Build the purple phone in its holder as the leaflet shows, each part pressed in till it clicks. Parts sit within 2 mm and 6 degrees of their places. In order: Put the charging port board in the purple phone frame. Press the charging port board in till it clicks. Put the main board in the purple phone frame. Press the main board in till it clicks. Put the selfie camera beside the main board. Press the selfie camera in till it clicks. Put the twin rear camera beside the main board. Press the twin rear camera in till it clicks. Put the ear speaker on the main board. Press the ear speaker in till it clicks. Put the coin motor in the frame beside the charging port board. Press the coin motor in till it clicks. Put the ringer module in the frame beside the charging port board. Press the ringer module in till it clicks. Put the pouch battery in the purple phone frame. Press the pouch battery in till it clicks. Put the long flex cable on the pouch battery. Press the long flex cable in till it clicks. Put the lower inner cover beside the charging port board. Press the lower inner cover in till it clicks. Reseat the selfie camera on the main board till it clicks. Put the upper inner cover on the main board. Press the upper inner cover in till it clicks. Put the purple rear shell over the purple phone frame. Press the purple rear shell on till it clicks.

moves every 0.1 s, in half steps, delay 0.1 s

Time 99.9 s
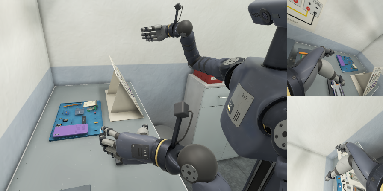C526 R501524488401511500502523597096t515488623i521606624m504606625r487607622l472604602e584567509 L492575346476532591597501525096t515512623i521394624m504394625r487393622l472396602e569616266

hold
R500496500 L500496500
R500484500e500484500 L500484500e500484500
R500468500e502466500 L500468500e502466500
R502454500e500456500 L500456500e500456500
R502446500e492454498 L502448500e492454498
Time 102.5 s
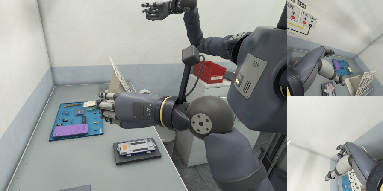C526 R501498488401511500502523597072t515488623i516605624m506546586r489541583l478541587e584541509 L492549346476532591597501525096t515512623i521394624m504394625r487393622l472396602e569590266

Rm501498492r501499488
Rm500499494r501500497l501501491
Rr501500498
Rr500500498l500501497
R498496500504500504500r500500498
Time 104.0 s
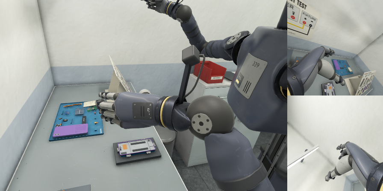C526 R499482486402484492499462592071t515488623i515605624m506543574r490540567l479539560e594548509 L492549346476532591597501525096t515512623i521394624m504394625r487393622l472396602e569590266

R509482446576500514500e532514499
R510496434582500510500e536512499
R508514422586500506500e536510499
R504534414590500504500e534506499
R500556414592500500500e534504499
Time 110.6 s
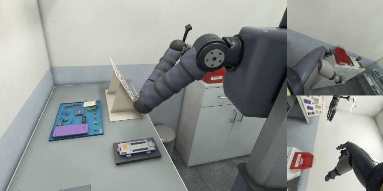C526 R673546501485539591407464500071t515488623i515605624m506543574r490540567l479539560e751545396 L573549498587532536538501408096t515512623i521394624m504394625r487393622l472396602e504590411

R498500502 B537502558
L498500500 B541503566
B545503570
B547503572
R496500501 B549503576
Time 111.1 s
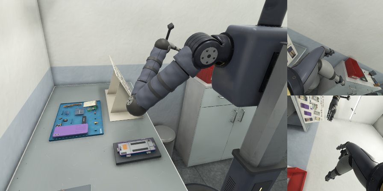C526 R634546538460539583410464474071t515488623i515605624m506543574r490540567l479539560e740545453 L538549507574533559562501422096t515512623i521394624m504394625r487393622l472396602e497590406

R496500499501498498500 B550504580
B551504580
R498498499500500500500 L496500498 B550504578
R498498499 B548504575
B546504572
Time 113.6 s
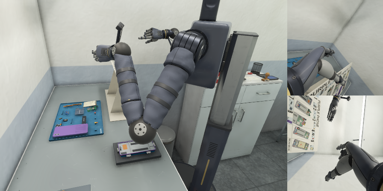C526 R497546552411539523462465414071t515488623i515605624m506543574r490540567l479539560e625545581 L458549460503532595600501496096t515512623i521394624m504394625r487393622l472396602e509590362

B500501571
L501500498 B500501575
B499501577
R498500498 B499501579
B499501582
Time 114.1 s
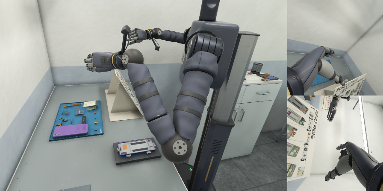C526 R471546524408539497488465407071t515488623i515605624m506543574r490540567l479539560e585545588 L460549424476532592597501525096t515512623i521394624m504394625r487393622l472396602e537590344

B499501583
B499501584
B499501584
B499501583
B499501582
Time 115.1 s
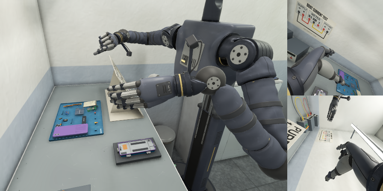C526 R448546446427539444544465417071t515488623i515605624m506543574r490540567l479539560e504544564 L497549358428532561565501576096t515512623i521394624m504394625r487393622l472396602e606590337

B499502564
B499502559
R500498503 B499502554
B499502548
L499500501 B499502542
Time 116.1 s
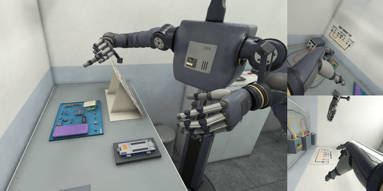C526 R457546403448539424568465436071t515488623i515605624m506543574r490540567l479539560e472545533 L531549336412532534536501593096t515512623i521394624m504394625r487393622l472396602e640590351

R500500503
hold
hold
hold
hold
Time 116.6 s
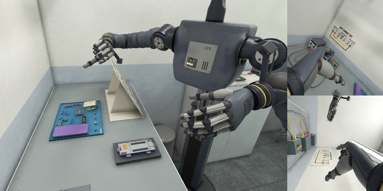C526 R457546403449539424568465436071t515488623i515605624m506543574r490540567l479539560e472546533 L531548336412532534536501593096t515512623i521394624m504394625r487393622l472396602e640590351

B500500500
E492502
E469509
E436518
E403527
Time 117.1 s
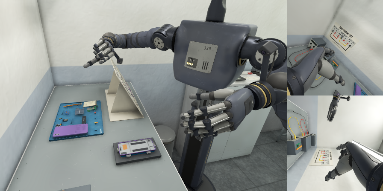C526 R457546403449539423568465436071t515488623i515605624m506543574r490540567l479539560e472546533 L531548336412532534536501593096t515512623i521394624m504394625r487393622l472396602e641590351

E380533
E373535
E383533
E408526
E443516
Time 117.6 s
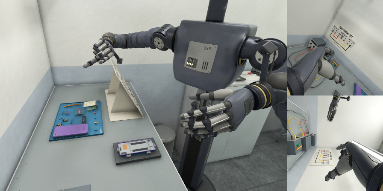C526 R457546403449539424568465436071t515488623i515605624m506543574r490540567l479539560e472546533 L531548336412532534536501593096t515512623i521394624m504394625r487393622l472396602e640590351

hold
hold
hold
hold
hold
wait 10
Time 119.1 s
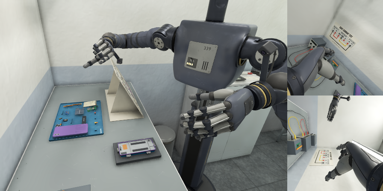C526 R457546403449539424568465436071t515488623i515605624m506543574r490540567l479539560e472546533 L531548336412532534536501593096t515512623i521394624m504394625r487393622l472396602e640590351

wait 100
Re502512500
Re504532496
Re507550491
Re507558485
Re510564479
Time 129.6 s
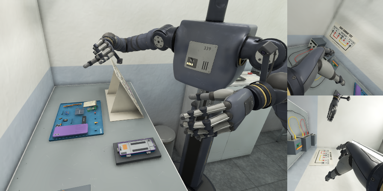C526 R457546403449539424568465436071t515488623i515605624m506543574r490540567l479539560e473555530 L531548336412532534536501593096t515512623i521394624m504394625r487393622l472396602e640590351

Re512570473
Re515574465
Re516574459
Re516572455
Re518570449
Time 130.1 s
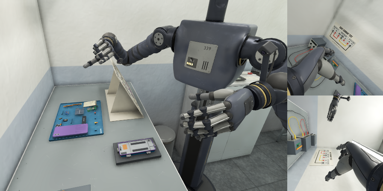C526 R457546403449539423568465436071t515488623i515605624m506543574r490540567l479539560e477575520 L531548336412532534536501593096t515512623i521394624m504394625r487393622l472396602e640590351

Re519566443
R496498502t500504501i500491502e515556443
R480492502502494496500t500512501i500483499e493520461
R459486505509486491500t500511501i500484497e463478481 L502500498
R427486510525480486500t500512499i500488490e429430490
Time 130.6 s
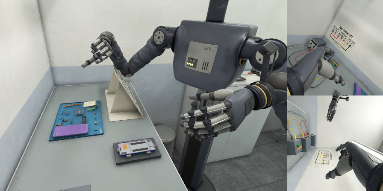C526 R453544403454542422570464439054t515498624i515589624m506543574r490540567l479539560e477583509 L532548336412532534536501593096t515512623i521394624m504394625r487393622l472396602e641590351

R402488514539476485500t500510494i501488484e407396486 L500500498
R404490514548484498500t500512488i501489487e413384485
R423494511551492512500t500512484i500496493e431388486
R435494512554498525500t501510487i500497498 L506500497
R438494517557498537500t500507497i501494498m500500499r500500499l500500499 L508500497
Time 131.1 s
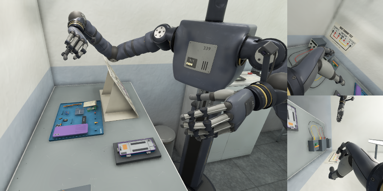C526 R430544408460572443578494438030t516515609i516577608m506543574r490540567l479539560e456555504 L532548335412532534536501593096t515512623i521394624m504394625r487393622l472396602e641590351

R440496517558494545500t500500498i500499499m500501500l501500500 L506500497
R442500517556488547500t500501499i500501500 L502500496
R446500520555478543500m500500501 L503500494
R450502522553464537500e483444464 L504500494
R456502526552454530500e489434487 L506500497
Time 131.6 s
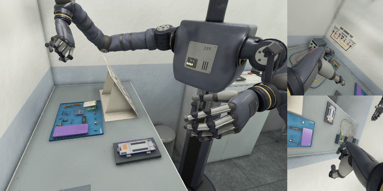C526 R414544414437573472577554466026t516518607i516576608m506544575r490540566l479539560e449540490 L533548334412532534536501593096t515512623i521394624m504394625r487393622l472396602e643589351

R457504532550450526500i500499500e493434493 L508500497
R461508533548448524500e496440502 L508498497
R463512535546446522500e500448504 L506498495e506494503
R465516537549446518500e503458508 L504500494e506498501
R469520539549446518500e503466510 L506502495e506500499
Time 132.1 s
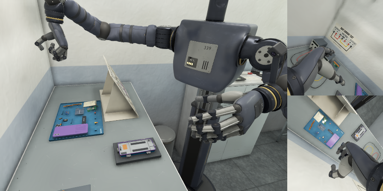C526 R402546424435571473563571532026t516518607i516575608m506544575r490540566l479539560e448525490 L535548333412532534536501593096t515512623i521394624m504394625r487393622l472396602e645588352

R472524544551446512500e505474512 L507500493e508498501
R476532548554448505500e503476506 L506498495
R480542550557452495500e504478504 L506498495
R485556555559458485500e502476496 L506500495
R489572557558462479500e499486490 L504500494
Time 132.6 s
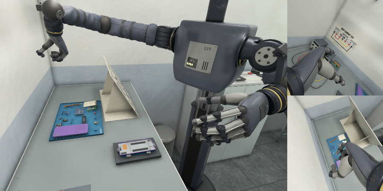C526 R396559440448584486532534589026t516518607i516575608m506544575r490540566l479539560e449518492 L537548331412532534536501593096t515512623i521394624m504394625r487393622l472396602e647587352

R493588556554464475500e497508490 L504502494
R498604550546464474500e496526496 L504500496
R500612542534464477500e496532500 L504500498
R501616534524466482500e498534504 L504500498
R504618526515468487500e499532506 L504500496
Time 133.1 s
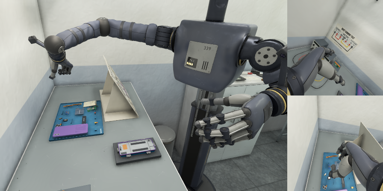C526 R397589452468595503502497600026t516518607i516575608m506544575r490540566l479539560e448524491 L538548330412532534536501593096t515512623i521394624m504394625r487393622l472396602e648587353

R504620520509470491500
R503620514503470492500 L502500496
R501620512499472494500 L502500498
R501616510496474498500
R501604506496478502500 L502500500
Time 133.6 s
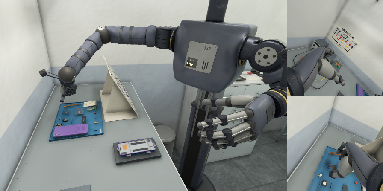C526 R397619455473596498478496597026t516518607i516575608m506544575r490540566l479539560e448534492 L538548329412532534536501593096t515512623i521394624m504394625r487393622l472396602e649587353

R502582502496484502500
R502554500498490502500
R500522500
hold
R500498500
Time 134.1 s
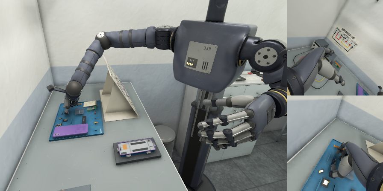C526 R397632455472596494470497595026t516518607i516575608m506544575r490540566l479539560e448539490 L538549329412532534536501593096t515512623i521394624m504394625r487393622l472396602e649587353

hold
R500502500499498506500
R502506502498492518500
R504514504498488528500
R504520504497488532500
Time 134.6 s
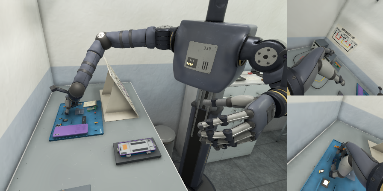C526 R397633456461592492465494594026t516518607i516575608m506544575r490540566l479539560e449540491 L538549329412532534536501593096t515512623i521394624m504394625r487393622l472396602e649587353

R504522502496490526500
R502516500497494514500
R500508500
R500504500
hold
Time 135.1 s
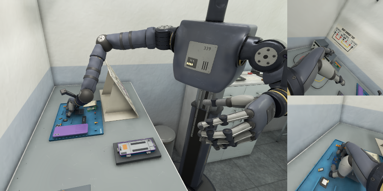C526 R397637456451586488462491592026t516518607i516575608m506544575r490540566l479539560e449543491 L538549329412532534536501593096t515512623i521394624m504394625r487393622l472396602e649587353

hold
Rt500503500i500497500
Rt501505499i501495500
hold
Rt500503500i500495500
Ri500495500
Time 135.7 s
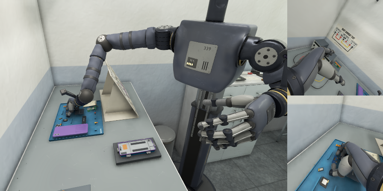C526 R397637456451586488462491592018t517523606i517569607m506544575r490540566l479539560e449543491 L538549329412532534536501593096t515512623i521394624m504394625r487393622l472396602e649587353

Ri500495500
Rt501503500i501495500
Rt501504500i501495500
Rt500502500i500499500
Rt499502499i500498499m500500499l500500499
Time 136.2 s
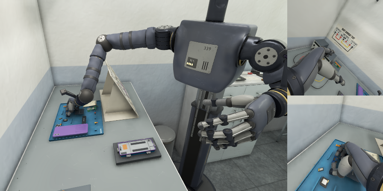C526 R397637456451586488462491592014t517525607i518565608m506543575r490540566l479539560e449543491 L539549329412532534536501593096t515512623i521394624m504394625r487393622l472396602e649587353

Ri500497498m500500497r500500497l500500497
Rt500503498i501495498
R500500500m500500497r500500497
R500498500m500500497r500500497l500500498
R500494500
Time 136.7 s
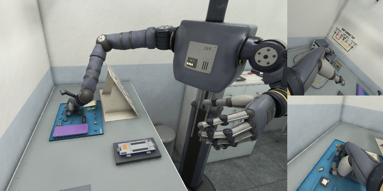C526 R397636456451586488462491592014t518526607i518566608m506544571r490540562l479539556e449543491 L539549329412532534536501593096t515512623i521394624m504394625r487393622l472396602e649587353

R500484500m500500497r500501498l500500498
R500474500
R500472500
R500476500t499502499m500501498r499501498l500501499e499484508
R500486502e498488500
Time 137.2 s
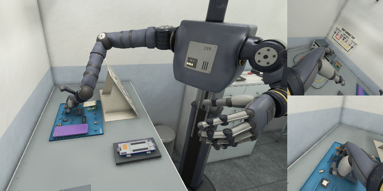C526 R397631456451586488462491592014t518526607i518566608m506544567r490541560l479540554e449540493 L539549329412532534536501593096t515512623i521394624m504394625r487393622l472396602e649587353

R500496500e500496500
hold
hold
R503480494
R506458482500500498500
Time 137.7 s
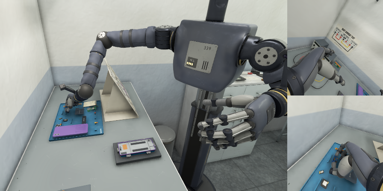C526 R398627455451586488462491592014t518526607i518566608m506545566r490542559l478540554e449538494 L538549329412532534536501593096t515512623i521394624m504394625r487393622l472396602e649587353

R514448453503500494500
R525452424503500492500
R536464403501500488500 L500500498
R549480396501500486500
R559488399497500486500e493500421
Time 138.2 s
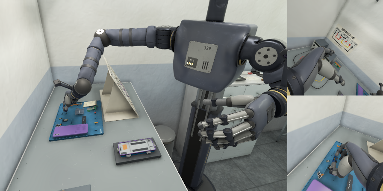C526 R406618435459591489461493592014t518526607i518566608m506545566r490542559l478540554e447536483 L538549329412532534536501593096t515512623i521394624m504394625r487393622l472396602e649587353

R568494405493500487500e496496429
R580496414491498489500e501504446
R589498423489498489500e502508452
R598500434487498491500
R601500440489498493500
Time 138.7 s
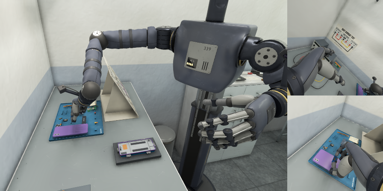C526 R429617412468593481460505591014t518526607i518566608m506545566r490542559l478540554e447537467 L539549329412532534536501593096t515512623i521394624m504394625r487393622l472396602e649587353

R605498449491500493500
R610502457491500491500
R614502463493500491500
R615502468495500490500
R615504474501502488500e520504435
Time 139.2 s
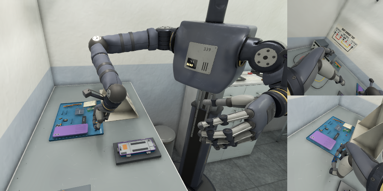C526 R463617399476594474461516591014t518526607i518566608m506545566r490542559l478540554e450542454 L538548329412532534536501593096t515512623i521394624m504394625r487393622l472396602e649587352

R616504478507504485500e527482416
R616504480516506481500e534486413
R616506484522508480500e544490407
R615510488524506480500e549502414
R613512490524506480500e555504418
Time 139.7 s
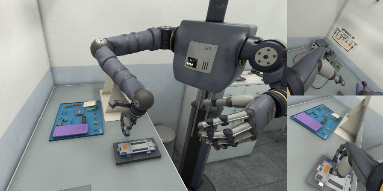C526 R492619396489599489468507594014t518526607i518566608m506545566r490542559l478540554e461540430 L539549329412532534536501593096t515512623i521394624m504394625r487393622l472396602e649587353

R609520491521504484500e558514427
R597528494515502487500
R568536498509502491500
R538536499
R516522501
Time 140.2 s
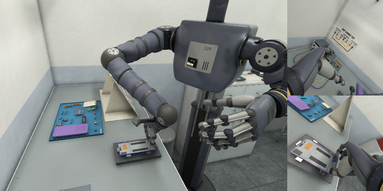C526 R515628395499600502471498596014t518526607i518566608m506545566r490542559l478540554e473547417 L539548329412532534536501593096t515512623i521394624m504394625r487393622l472396602e649587353

hold
hold
hold
R498504500
R498510500500498500500
R500514500
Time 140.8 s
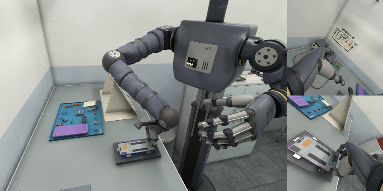C526 R515629395499600502470498595014t518526607i518566608m506545566r490542559l478540554e474548417 L539548329412532534536501593096t515512623i521394624m504394625r487393622l472396602e649587353

R500514500500498500500
R500510500
R500506500
hold
hold
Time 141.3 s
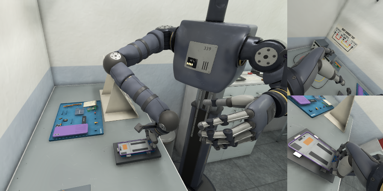C526 R515631395499600502469498595014t517526607i518566608m506545566r490542559l478540554e474549417 L539548329412532534536501593096t515512623i521394624m504394625r487393622l472396602e649587353

hold
Rt499501499i500497499
Rt500500499i500499500
Rt500498500i500502500
Rt500497500i500503500
Rt500495501i500505500
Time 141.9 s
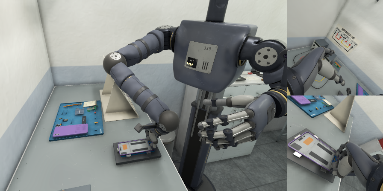C526 R515631395499600502469498595017t517524607i517568609m506545566r490542559l478540554e474549417 L539548329412532534536501593096t515512623i521394624m504394625r487393622l472396602e649587353

Rt499495500i499506500m500500502r500500502l500500501
Rt499498499i499504499m500499505l501499503
Rm500500505l501498503
Rm500499505r500500502l501499503
R502494502t500501500m500500504r500500502l500499502
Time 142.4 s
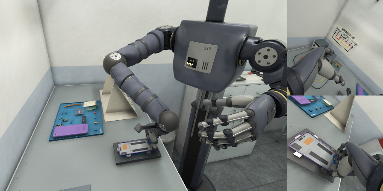C526 R515631395499600502469498595022t516521606i517572608m506544571r490541561l479539557e474549417 L539548329412532534536501593096t515512623i521394624m504394625r487393622l472396602e649587353

R504490502l500500502
R506488501r500500502l500500502
R506492501r500500502
Rr500500502
hold
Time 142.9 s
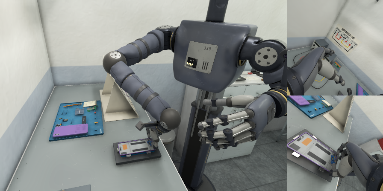C526 R516629395499600502469498595022t516521606i517572608m506544574r490541565l478539559e474548416 L539548329412532534536501593096t515512623i521394624m504394625r487393622l472396602e649587353

Rr500499501
hold
R500500498r500499501
R503502492502500500500
R503504484
R506504478504500500500
R506504478504500500500
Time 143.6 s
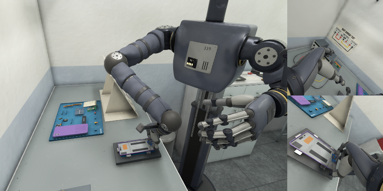C526 R517630392499600504469496595022t516521606i517572608m506544574r490540566l478539559e477549414 L538548329412532534536501593096t515512623i521394624m504394625r487393622l472396602e649587353

R506504482
R503504488502500500500
R500506496
R498508500
R500510500
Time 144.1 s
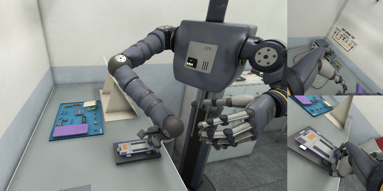C526 R517631389499600506469494595021t516521606i517572606m506544574r490540566l478539559e480550412 L539548329412532534536501593096t515512623i521394624m504394625r487393622l472396602e649587353

R500514500i500500501
R500518500e501518506
R500520500e501524508
R498522500498500500500i499500504
Ri499500505
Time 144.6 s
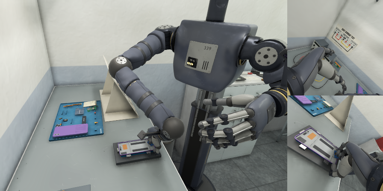C526 R517632390498600506469494595022t516521606i517572604m506544574r490540566l478539559e480553413 L539548330412532534536501593096t515512623i521394624m504394625r487393622l472396602e649587353

Rt500501500i499501506
Ri499501507
Ri499501508
hold
R498520498i498502508
R498516498t500502499i498502508
R500510498i498503508
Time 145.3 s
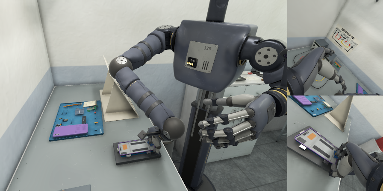C526 R517631390498600506469493595021t517521607i517571606m506544574r490540566l478539559e480553413 L539548330412532534536501593096t515512623i521394624m504394625r487393622l472396602e649587353

R500502498
R500498500i499503506
R500498500i499504504
R500498502t500499500
Ri499503501
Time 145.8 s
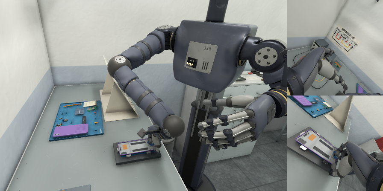C526 R517630389499600506469494595020t517523606i516572612m506544574r490540566l478539559e479551413 L539549329412532534536501593096t515512623i521394624m504394625r487393622l472396602e649587353

Ri500503500
Ri500502499
Ri500501498
Ri500499497
Rt500498501i500503497
R502498500t499495501i500503498
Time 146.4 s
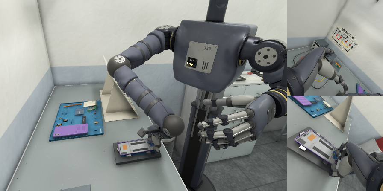C526 R517630389499600505469495595022t517521606i516574609m506544574r490540566l478539559e479551413 L539548329412532534536501593096t515512623i521394624m504394625r487393622l472396602e649587353

R506494503
R510492503
R510494503
R506496503
hold
